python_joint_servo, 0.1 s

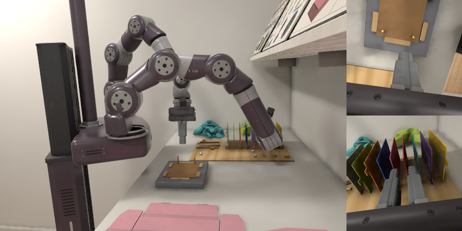R joints 13 54 30 69 -83 -76 -152, 587 -88 89, 42 89 -17, 91 -42 -1, 17. L joints -44 6 36 107 30 29 83, 265 -84 100, -11 -23 -97, -91 42 0, 0. Torso joints 657. Base. Camera 13 -1036 356, 22 96 -16, 97 -24 -6
right.servo_j([0.223, 0.948, 0.529, 1.196, -1.455, -1.325, -2.661])
right.gripper.move(0.017)
left.servo_j([-0.771, 0.108, 0.633, 1.868, 0.518, 0.504, 1.453])
left.gripper.move(0.000)
torso.move(0.657)
base.move(0.000, 0.000, 0.000)

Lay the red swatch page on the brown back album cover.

right.servo_j([0.206, 0.947, 0.528, 1.192, -1.436, -1.307, -2.662])
left.servo_j([-0.770, 0.108, 0.634, 1.868, 0.519, 0.505, 1.451])
